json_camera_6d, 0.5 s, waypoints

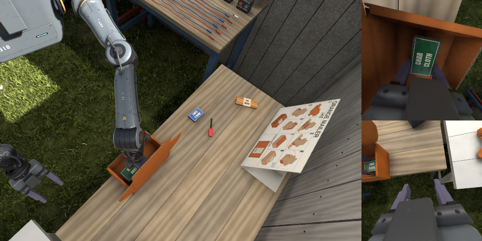R -460 246 809, 38 67 64, -59 71 -39, 64. L -195 194 993, -14 48 87, -77 -60 21, 57. Base. Camera 1025, 10 -45 -89
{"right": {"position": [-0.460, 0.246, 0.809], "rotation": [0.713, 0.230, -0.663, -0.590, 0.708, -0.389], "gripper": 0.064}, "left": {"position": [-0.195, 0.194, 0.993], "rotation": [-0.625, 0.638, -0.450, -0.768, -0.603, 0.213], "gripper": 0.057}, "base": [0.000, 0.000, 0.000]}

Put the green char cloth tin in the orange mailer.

{"right": {"position": [-0.460, 0.246, 0.809], "rotation": [0.712, 0.230, -0.663, -0.590, 0.708, -0.388], "gripper": 0.064}, "left": {"position": [-0.194, 0.202, 1.008], "rotation": [-0.626, 0.644, -0.439, -0.770, -0.602, 0.214], "gripper": 0.068}, "base": [0.000, 0.000, 0.000]}
